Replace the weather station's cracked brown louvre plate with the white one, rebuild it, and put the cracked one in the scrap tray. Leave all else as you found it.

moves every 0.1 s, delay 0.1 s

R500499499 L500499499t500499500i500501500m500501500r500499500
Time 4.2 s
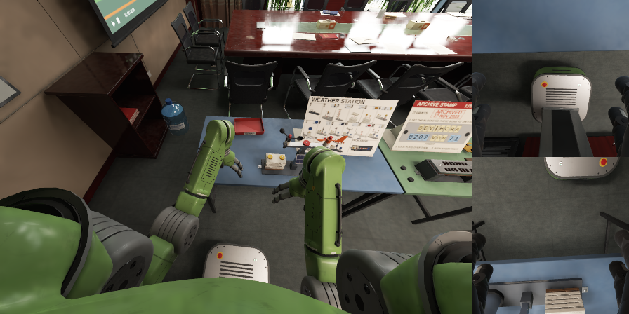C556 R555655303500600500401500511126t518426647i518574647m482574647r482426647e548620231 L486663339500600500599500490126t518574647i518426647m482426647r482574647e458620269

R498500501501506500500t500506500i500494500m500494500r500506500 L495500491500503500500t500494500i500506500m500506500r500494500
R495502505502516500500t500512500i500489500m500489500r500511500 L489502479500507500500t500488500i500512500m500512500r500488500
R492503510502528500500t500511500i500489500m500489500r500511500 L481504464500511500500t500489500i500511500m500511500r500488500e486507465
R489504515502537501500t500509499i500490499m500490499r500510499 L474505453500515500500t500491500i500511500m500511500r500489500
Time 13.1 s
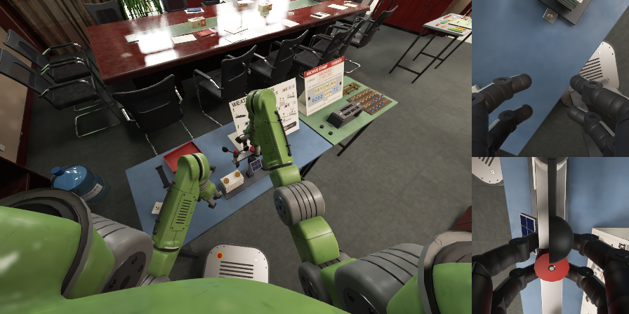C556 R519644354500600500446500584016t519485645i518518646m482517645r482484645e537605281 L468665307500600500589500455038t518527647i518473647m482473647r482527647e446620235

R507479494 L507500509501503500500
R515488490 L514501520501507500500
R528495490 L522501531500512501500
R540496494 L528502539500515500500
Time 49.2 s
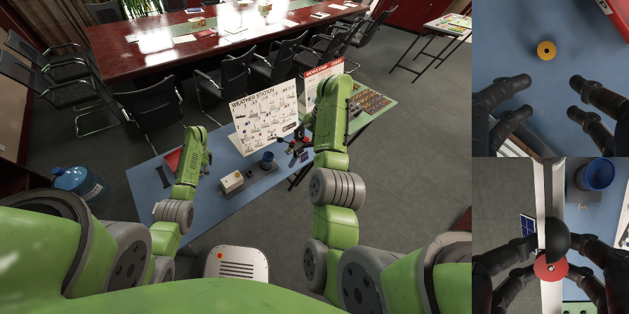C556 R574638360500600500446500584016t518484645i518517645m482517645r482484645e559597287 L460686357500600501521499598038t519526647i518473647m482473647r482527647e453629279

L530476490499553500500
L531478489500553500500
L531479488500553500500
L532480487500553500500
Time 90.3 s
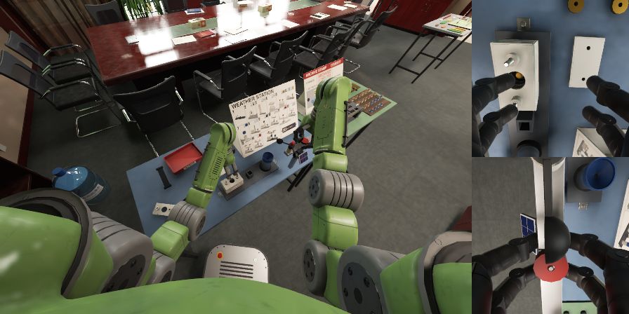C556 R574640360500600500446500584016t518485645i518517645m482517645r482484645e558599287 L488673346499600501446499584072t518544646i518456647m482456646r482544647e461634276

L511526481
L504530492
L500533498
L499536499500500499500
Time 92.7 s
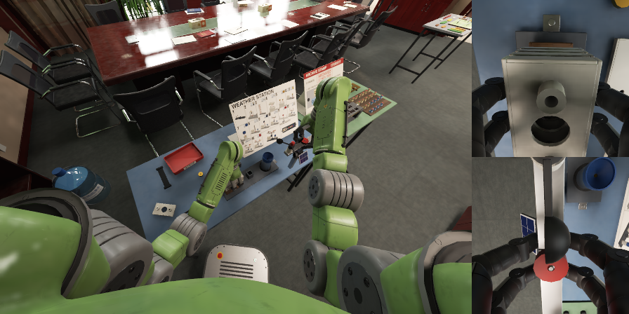C556 R574640360500600500446500584016t518485645i518517645m482517645r482484645e559599287 L494688337500600500446500584051t518534646i518466646m482466646r482534646e460641269

L500476499
L499477499
L496481497
L494484494
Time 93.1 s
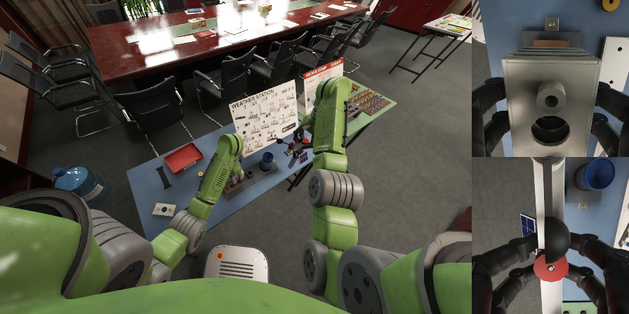C556 R574640360500600500446500584016t518485645i518517645m482517645r482484645e558599287 L494677337500600500446500584051t518533646i518466646m482466646r482534646e461637271

L490488489
L485491485
L479496480
L475499476
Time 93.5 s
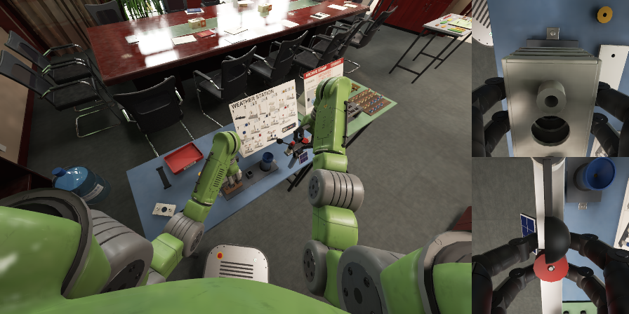C556 R574640360500600500446500584016t518485645i518517645m482517645r482484645e558598287 L490672334500600500446500584051t518533646i518466646m482466646r482534646e459634267

L472502472
L471504471
L472509473
L475513476
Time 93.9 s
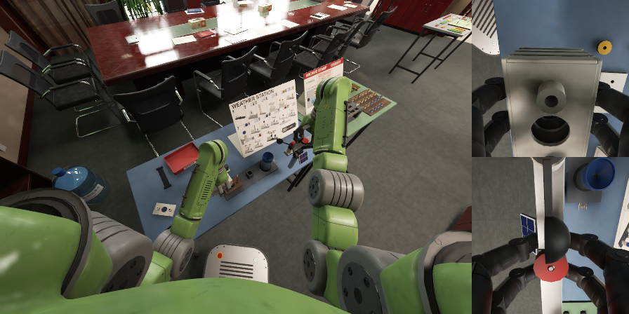C556 R574640360500600500446500584016t518485645i518517645m482517645r482484645e559599287 L479672323500600500446500584051t518533646i518466646m482466646r482534646e453635255

L480518479
L483520483
L487522487
L490522489
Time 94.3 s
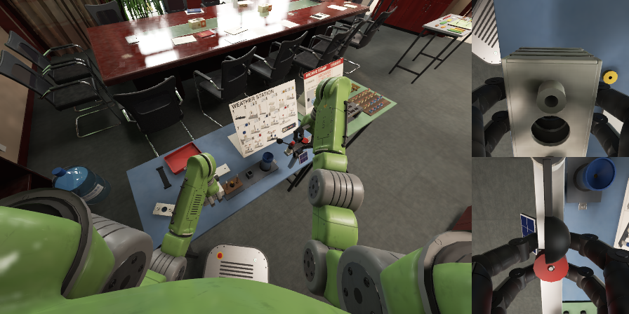C556 R574640360500600500446500584016t518485645i518517645m482517645r482484645e559599287 L470679315500600500446500584051t518533646i518466646m482466646r482534646e449639244

L492523491
L493523493
L495522495
L497522496
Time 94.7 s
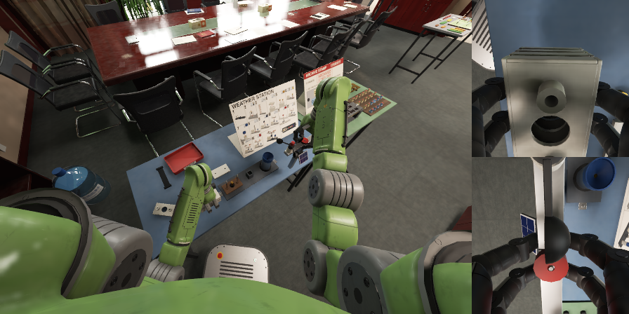C556 R574640360500600500446500584016t518485645i518517645m482517645r482484645e559599287 L467688312500600500446500584051t518533646i518466646m482466646r482534646e448642238

L498522497
L498522497
L498519498
L499517498
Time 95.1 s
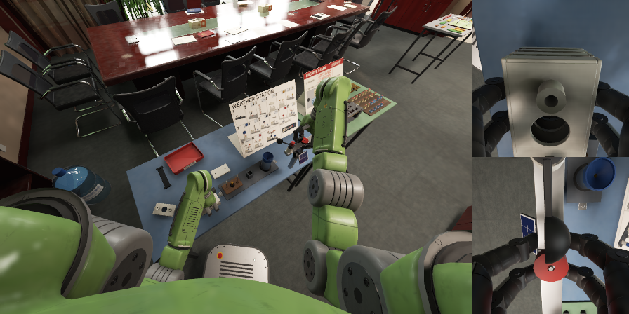C556 R574640360500600500446500584016t518485645i518517645m482517645r482484645e559599287 L466699311500600499446500584051t518533646i518466646m482466646r482534646e447645236

L499513499
L499509499t500488498i500517497m500517496r500484497
L499504499t500496499i500506499m500506499r500494499
L500501499t500501500i500499500m500499500r500501500
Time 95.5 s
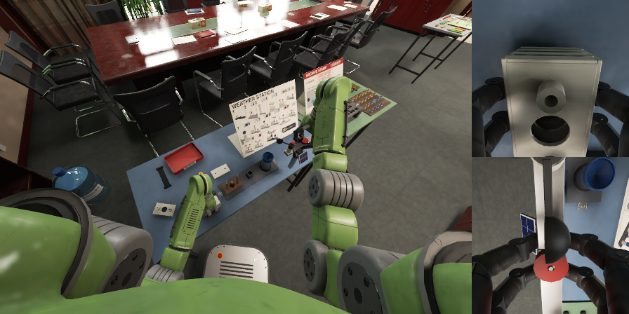C556 R574640360500600500446500584016t518485645i518517645m482517645r482484645e559599287 L465705310500600500446500584051t518534646i518466646m482466646r482534646e447646236

Lt500501500i500499500m500499500r500501500e499487499
Lt500502500i500498500m500498500r500502500e499487499
Lt500502500i500498500m500498500r500502500
Lt500504500i500496500m500496500r500504500
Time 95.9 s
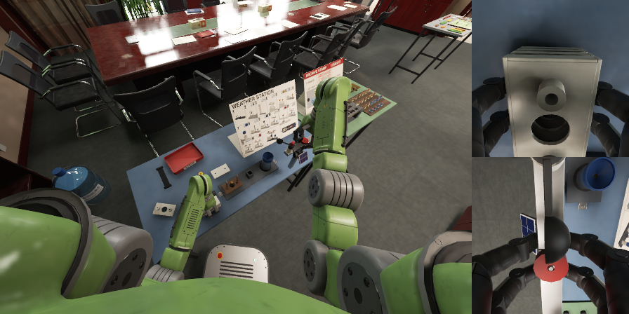C556 R574640360500600500446500584016t518485645i518517645m482517645r482484645e559599287 L465705311500600500446500584056t518536646i518464646m482464646r482536646e447646236

Li500495500m500496500r500505500
Lt500502500i500495500m500496500
Li500496500m500497500r500504500e499488499
Le499487499
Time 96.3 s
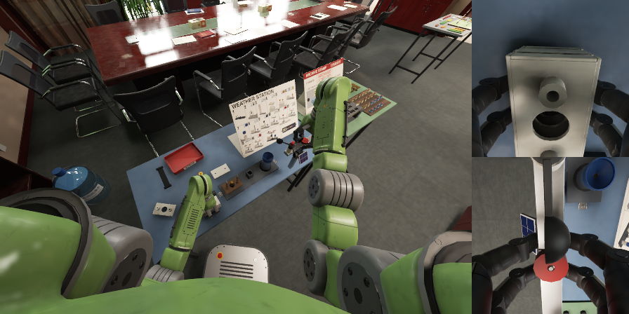C556 R574640360500600500446500584016t518485645i518517645m482517645r482484645e559599287 L465705311500600500446500584063t518539646i518460646m482461646r482540646e447646236

Le499489499
hold
Lr500501501
Lm500499501e499490499
Li500500501r500500501
Li500501500m500501500
L500498499t500503500i500499500m500497500r500503500
L500487499t500504500i500497500m500496500r500505500
L500473499t500504500i500497500r500504500
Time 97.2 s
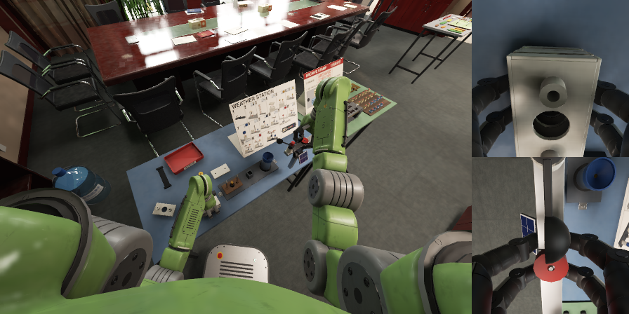C556 R574640360500600500446500584016t518485645i518517645m482517645r482484645e559599287 L465705310500600500446500584065t518540646i518459646m482459646r482541647e447645235

L499462499r500501500
L500458500
L505462504
L512469510
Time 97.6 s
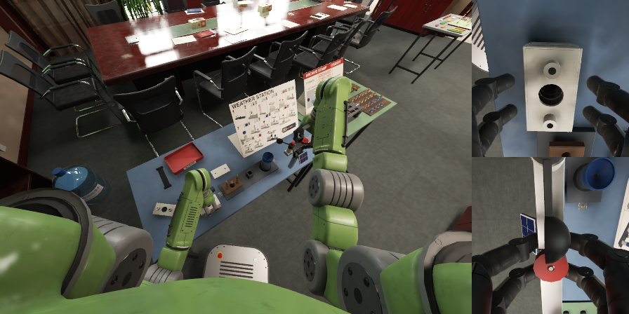C556 R574640360500600500446500584016t518485645i518517645m482517645r482484645e559599287 L465691310500600500446500584072t518544646i518456646m482456646r482544647e447642236

L523475522
L533478532
Rt501538474i499447454m499448458r499551457 L540481538
L542484540
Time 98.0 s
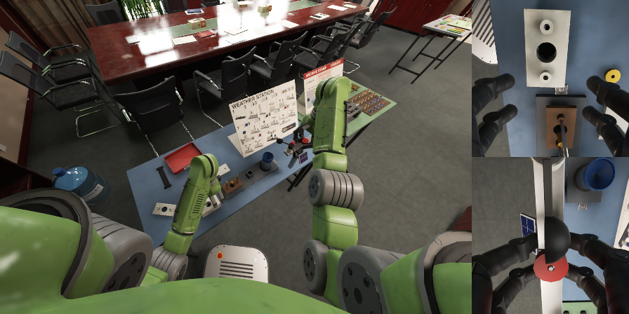C556 R574640360500600500446500584016t518485645i518517645m482517645r482484645e559599288 L475680319500600500446500584072t518544646i518456646m482456646r482544647e451639249

L539490537e522489545
L534496532e520492537
L522506521e513498522
Re500499502 L511516510e506507510
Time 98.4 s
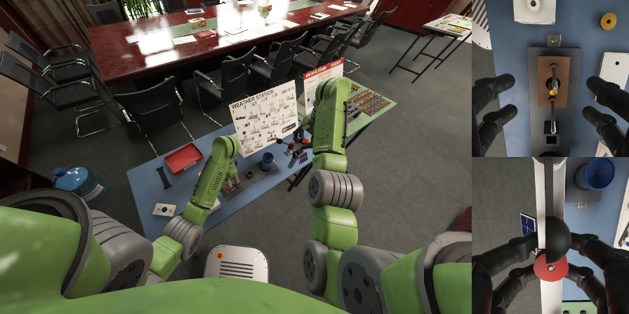C556 R574641360500600500446500584016t519485645i518517645m482517645r482484645e558599287 L491676334499600499446500584072t518544646i518456646m482456646r482544647e459635268

L503527502
L499534499
L498537499
L499537499
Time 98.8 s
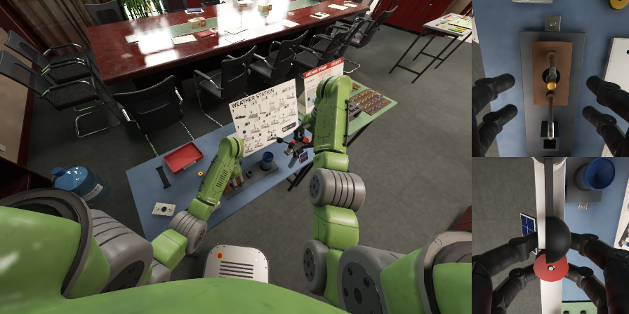C556 R574639360500600500446500584016t519485645i518517645m482517645r482484645e558597287 L494685337499600499446500584072t518544646i518456646m482456646r482544647e461638270

L499533499
L499525499t500497500i500503500m500503500r500497500
L498514499t500491500i500509500m500509500r500492500
Lt500488500i500512500m500512500r500488500
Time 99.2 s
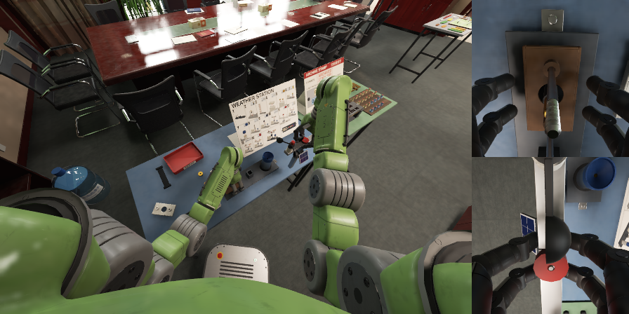C556 R574639360500600500446500584016t519485645i518517645m482517645r482484645e558597287 L494699337499600499446500584071t518543646i518456646m482456646r482544647e460642268

Lt500493500i500507500m500507500r500492500
Lt500496499i500507499m500507499r500493499
Lt500490498i500515497m500515497r500486497
Lt500484496i500524494m500523494r500477494
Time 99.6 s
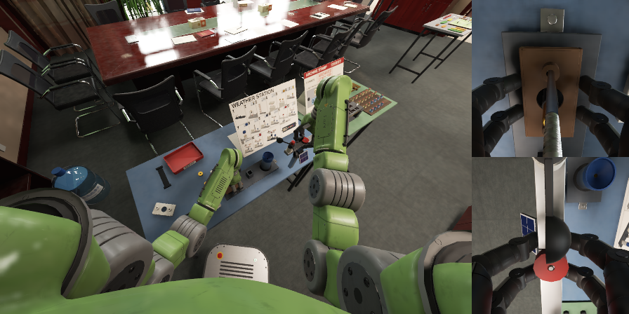C556 R574639360500600500446500584016t519485645i518517645m482517645r482484645e559597287 L494700338500600500446500584054t518534646i518465646m482465646r482535647e460643268

Lm500523494
Lm500522495
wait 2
L500487498
L500474499
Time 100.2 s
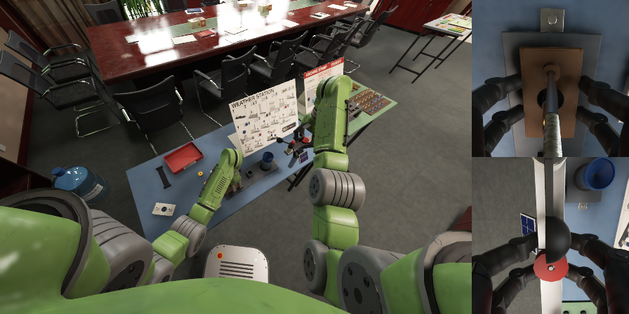C556 R574639360500600500446500584016t519485645i518517645m482517645r482484645e559597287 L494700337500600500446500584051t518534646i518466646m482467646r482534646e460643268

L499467499
L499466499
L499466499
L499466499
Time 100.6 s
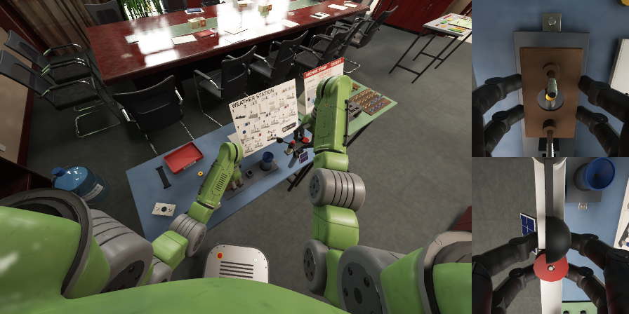C556 R574639360500600500446500584016t519485645i518517645m482517645r482484645e559597287 L494688337500600500446500584051t518534646i518466646m482467646r482534646e460640269

L499468500
L497471501
L489480509
L479488518500499500500
